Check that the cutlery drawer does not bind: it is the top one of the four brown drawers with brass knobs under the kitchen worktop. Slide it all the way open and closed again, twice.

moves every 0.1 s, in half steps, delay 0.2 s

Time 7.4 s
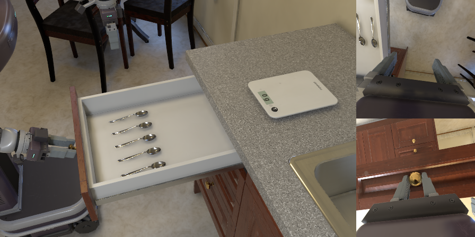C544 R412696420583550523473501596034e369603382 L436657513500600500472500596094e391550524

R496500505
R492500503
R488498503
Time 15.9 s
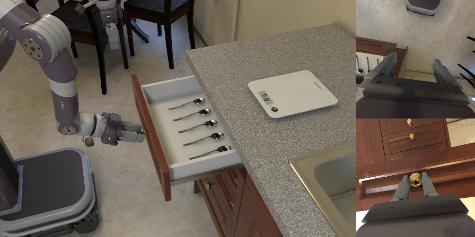C544 R467696436584550523474499596034e418599420 L436657513500600500472500596094e390550524

R607500530
R607500530
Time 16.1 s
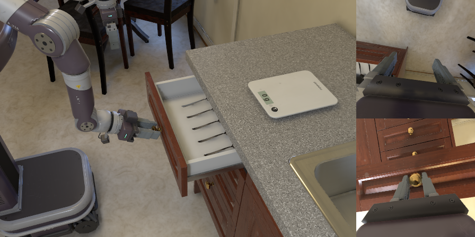C544 R479696439584550524473499596034e422599426 L436657513500600500472500596094e390550524

R605500528
R604498529
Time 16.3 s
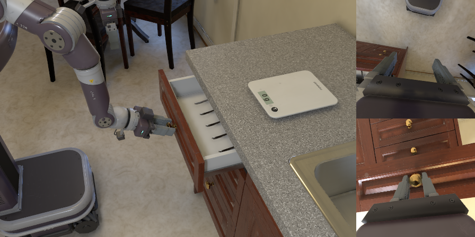C544 R491696443584550524473499596034e425600431 L436657513500600500472500596094e390550524

R597498526
R585498522
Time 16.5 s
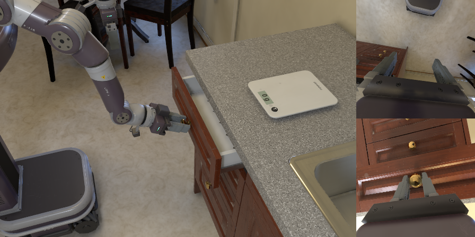C544 R503697446583550524473499596034e427603435 L436657513500600500472500596094e390550524

R567498518
R551496514
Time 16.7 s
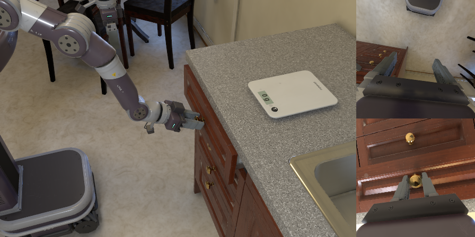C544 R514697449583550524473499596034e429608439 L436657513500600500472500596094e390550524

R533496509
R519496507
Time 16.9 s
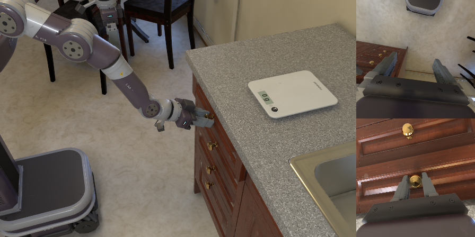C544 R521697451583550524473499596034e429613441 L436657513500600500472500596094e390550524

R504496502
R507496503500500500521
